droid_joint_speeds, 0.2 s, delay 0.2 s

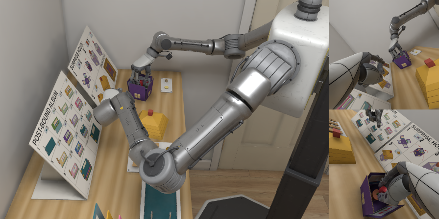R joints 41 25 -38 80 60 -61 -25, 702 -86 72, 2 4 -100, 46 88 4, 15, tips 16 32 134, 26 62 136, 7 65 136, -11 44 67. L joints 21 49 -32 105 86 -32 -37, 633 194 133, 28 -42 -86, -48 72 -51, 0, tips 27 -85 102, 31 -119 131, 5 -43 70, -11 -41 64. Torso joints 832. Base. Camera -61 1054 975, 38 -70 -61, -85 -52 6

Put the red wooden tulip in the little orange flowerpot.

[0.00, 0.00, 0.00, 0.00, 0.00, 0.00, 0.00, 0.83, 0.000, -0.006, -0.005, -0.003, 0.011, 0.001, 0.000, 0.006, 0.001, 0.000, 0.000, 0.000, 0.00, 0.00, 0.00, 0.00, 0.00, 0.00, 0.00, 1.00, 0.000, 0.000, 0.000, 0.000, 0.000, 0.000, 0.000, 0.000, 0.000, 0.000, 0.000, 0.000, 0.000, 0.000, 0.000, 0.00]
